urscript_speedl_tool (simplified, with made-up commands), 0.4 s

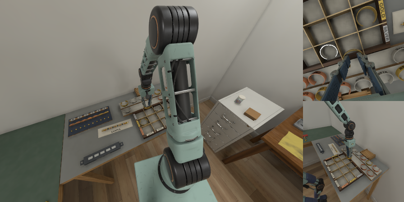R -34 609 501, 0 100 0, -92 0 -40, 33. Camera 683, 0 75 66, 100 0 0

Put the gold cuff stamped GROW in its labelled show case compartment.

speedl(in_tool([0.117, -0.198, 0.007, 0.01, -0.01, -0.06]), a=5)
rq_move(194)
